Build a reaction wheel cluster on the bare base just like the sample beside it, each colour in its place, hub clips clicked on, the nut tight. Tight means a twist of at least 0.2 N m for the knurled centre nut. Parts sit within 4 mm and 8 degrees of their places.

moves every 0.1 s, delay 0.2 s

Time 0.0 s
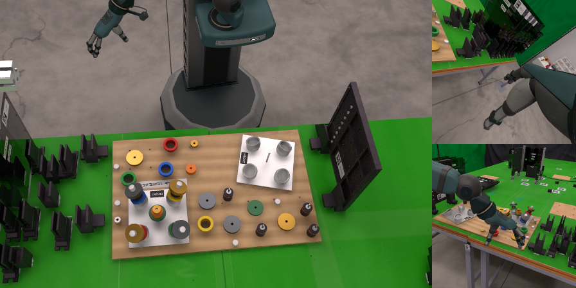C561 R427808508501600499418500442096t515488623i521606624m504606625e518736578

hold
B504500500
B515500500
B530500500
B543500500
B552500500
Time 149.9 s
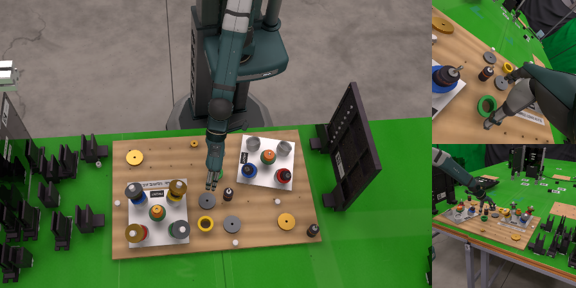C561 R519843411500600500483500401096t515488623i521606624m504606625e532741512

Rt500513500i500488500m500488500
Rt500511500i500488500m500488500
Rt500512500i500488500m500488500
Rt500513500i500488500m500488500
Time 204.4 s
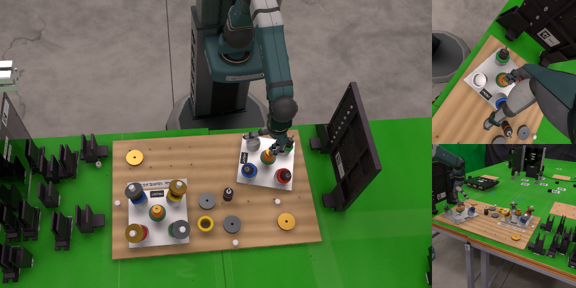C561 R554827430440580503580560495096t515488623i522603624m504603625e544742510

R511507512502557500500i499498501m501511499
R513507510502557500500i499496502m501512499
R514507506503557500500i500500501
R515507503503557500500i501502500m502513498
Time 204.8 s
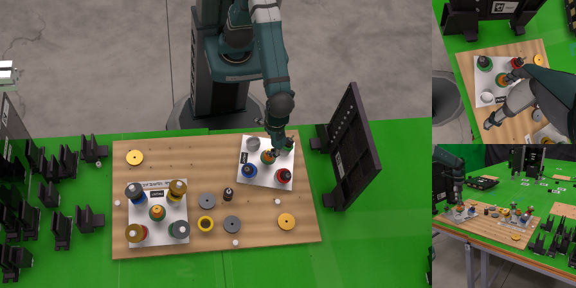C561 R559827438468581548543558431096t515487623i521604624m504603626e543740513

R516507500503557500500m502514498
R516507497503557500500m502515498
R515507493503557500500i500501500
R513507491503557500500m502515498
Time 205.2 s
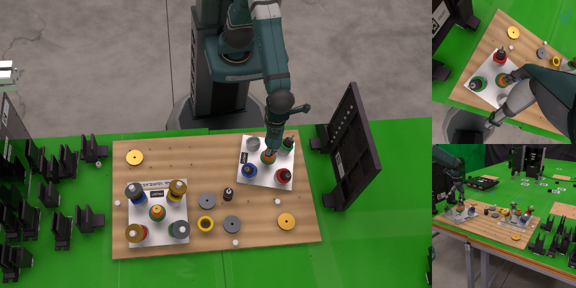C561 R566827439511582557487558419096t515487623i521605625m504603626e543740515

R511508488503557500500m502516497
R509508486502556500500
R505508485501557500500m502516497
R501509484501557500500
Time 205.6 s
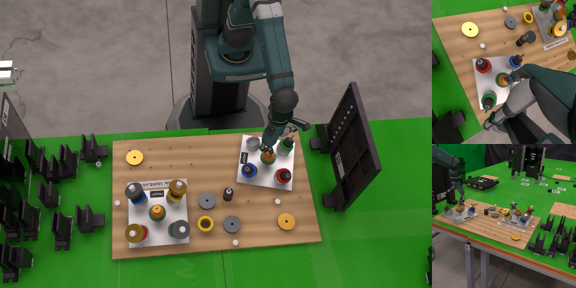C561 R573827433555580525428560464096t515487623i521604625m504604626e544740515

R498509484501557500500
R495508484500557500500
R492508486499557500500m501517496
R490507489499553500500m500517496
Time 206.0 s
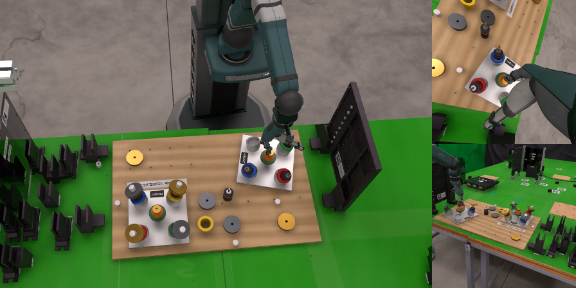C561 R573827425556580477426560530096t515487623i521604625m505605626e545741513

R493502493499534500500
R497496496498513499500
R499496499
hold
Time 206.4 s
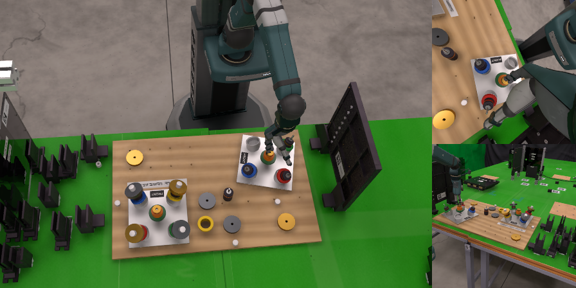C561 R569827420528581448462559571096t515488623i521604625m505609625e546742510

Rm499502499
Rm499500500
Rm499497501
Rm499495501
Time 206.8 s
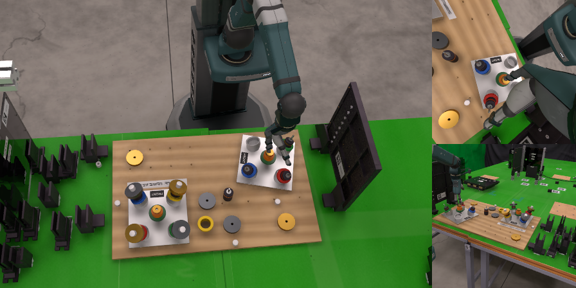C561 R568825419527580446464560571096t515487623i521604625m505617623e545741511

Rm499493502
Rm500493502
R503500503500486500500m500494501
R508501506500463500500
R510501510500449500500m500497500
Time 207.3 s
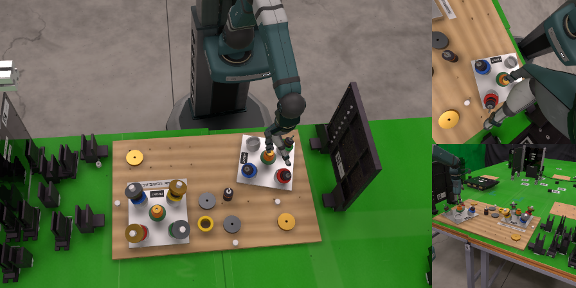C561 R568826419527580446464561571096t515487623i521604625m504612624e545741511

R510501513500445500500
R507500515500444500500
R504500515500444500500
R500500515500444500500
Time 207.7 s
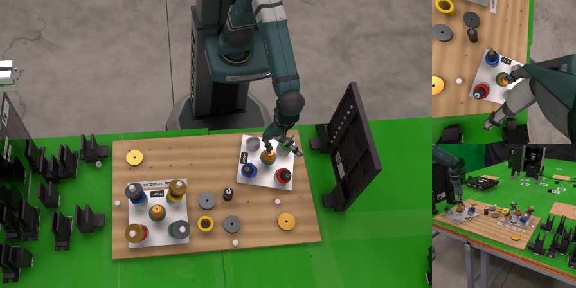C561 R573826424555580474428560534096t515488623i521604625m504607625e545740513

R497500516500444500500
R493500515500445500500
R490500513500444500500
R488500510500444500500
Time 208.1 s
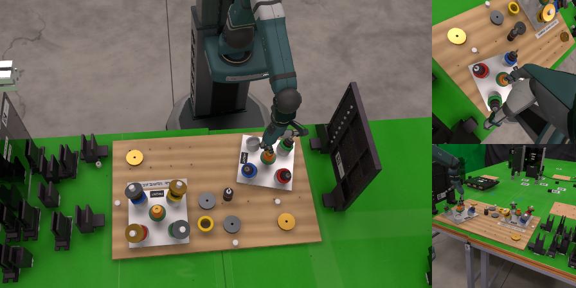C561 R574826432557580518424560476096t515488623i521604625m504606625e544740515

R487500508500444500500
R485501505500444500500
R484501502500444500500
R484500498500444500500
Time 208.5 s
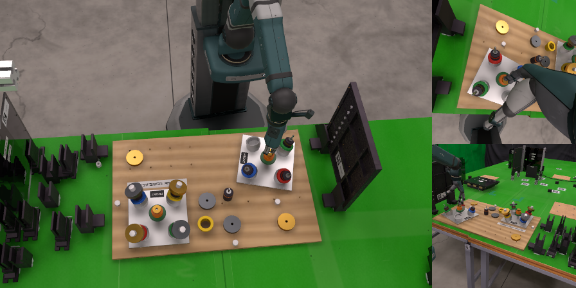C561 R568826439519580557475560424096t515488623i521604625m504606625e543740515

R485499495500444500500
R486500492500445500500
R488500490500444500500
R491500488500444500500
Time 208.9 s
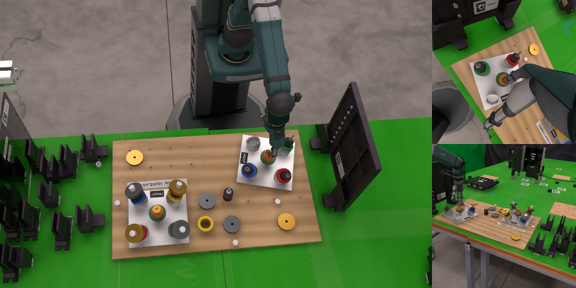C561 R560826439476580555532560427096t515488623i521604625m504606625e543740513

R494500486500444500500
R496500485500444500500
R499500484500444500500
R503500484500444500500
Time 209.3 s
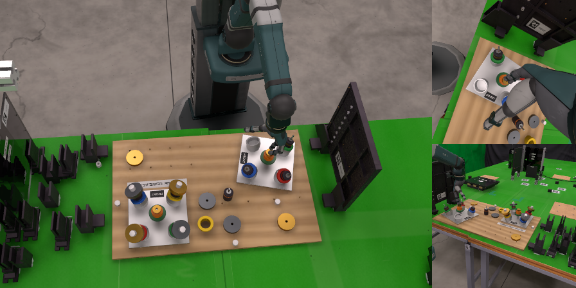C561 R554826432441580512578560483096t515488623i521604625m504606625e544741510

R507500485500445500500
R509500487500445500500
R512500490500444500500
R514500493500444500500
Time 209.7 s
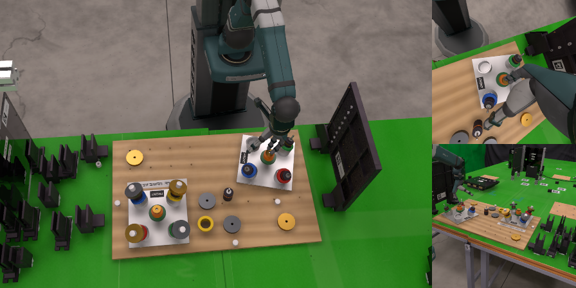C561 R555826423451580464565560547096t515488623i521604625m504606625e545742509

R515500495500444500500
R511503497500458500500
R505509499499481500500
R497510501500511500500
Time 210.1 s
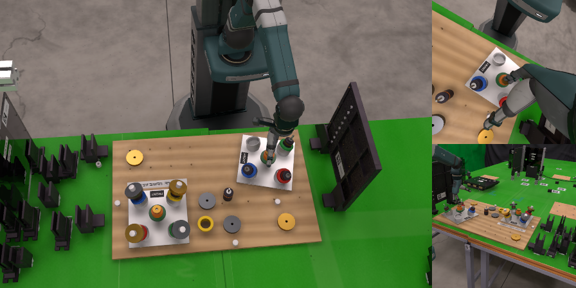C561 R562826419494580440508560579096t515488623i521604625m504606625e545742509

R490508500500537500500m500502501
R486507502499552500500
R485507505499557500500i500505498m500505500
R486507508499558500500i500506498m500506500
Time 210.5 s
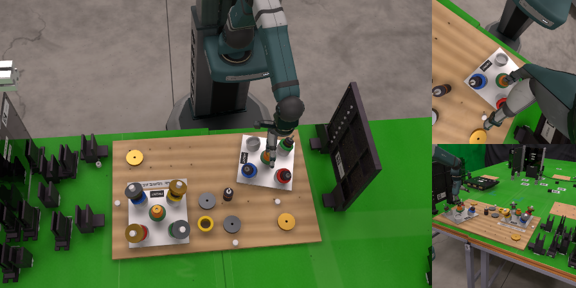C561 R562828420489580441514560579096t515488623i521602625m504603625e546742509

R488507510499557500500i500507497m501508500
R491507512499557500500i500508497
R493508514499557500500m501508500
R497508515499557500500i500508497m501509500
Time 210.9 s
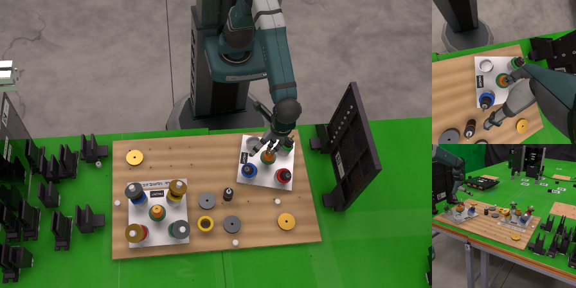C561 R556828424452580464563560549096t515488623i521602625m503603625e545742508

R500508516500558500500i500508497m501510500
R503508515501557500500i500509496
R506508514502557500500m501511499
R509508512502558500500i500508496
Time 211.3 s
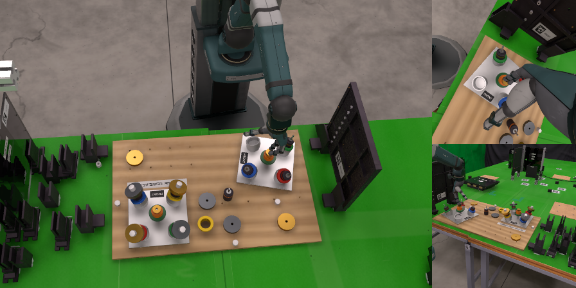C561 R555827433443580516577559476096t515488623i521604625m504603625e544741510

R512508510502557500500m500512499
R514508508503557500500
R515508505503557500500m500513499
R515508501503557500500m501514499
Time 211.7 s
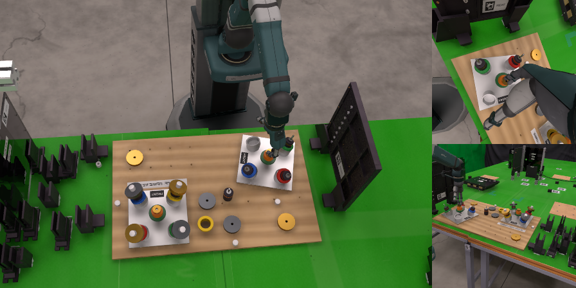C561 R560828439475582552534558426096t515487623i521607624m504603626e543740513

R516507498504557500500i501504498m501515498
R515508495504557500500i500499500
R514508492503557500500i500498501m501516497
R512509490503558500500m502516497
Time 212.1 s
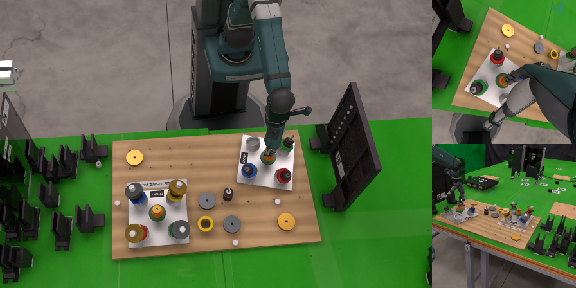C561 R569827438524581553469558425096t515488623i521608623m503603626e543740515

R509509487503558500500m502516497
R506509485502557500500m502516497
R503509484501557500500
R499509485501557500500m501517497
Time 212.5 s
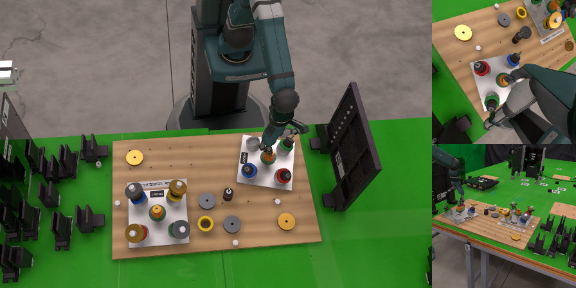C561 R574827432557580518424560474096t515488623i521606624m504605626e544740515

R497509485500557500500
R493509486500557500500
R490509488499557500500m500518496
R492505491499543500500
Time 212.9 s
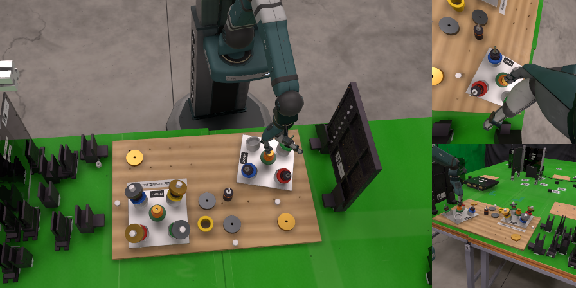C561 R573827424552580471430560539096t515488623i521606624m505605626e545741512

R496499495498521500500m499519496
R499497498498506499500
hold
R499501501m499509497
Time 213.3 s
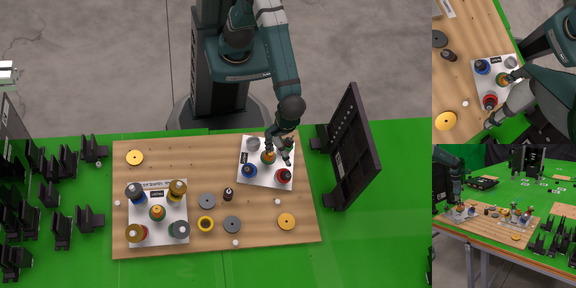C561 R569827419527580447464559572096t515488623i521606624m505609625e546742510

Rm499506497
Rm499504498
R503502503500486500500m499502499
R508502507500463500500m499501499
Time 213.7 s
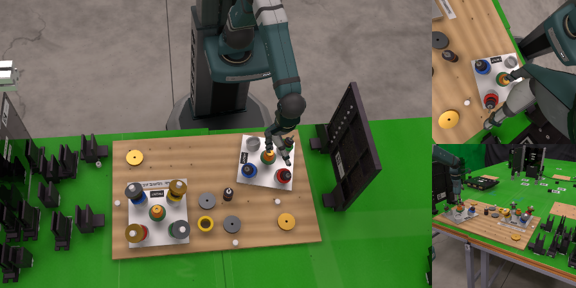C561 R568826419527580446464561571096t515487623i521606624m504615624e545741511

R510502510500449500500m500499500
R509502513500445500500m501499500
R506501514500444500500m501498500
R503501515499444500500m501498500
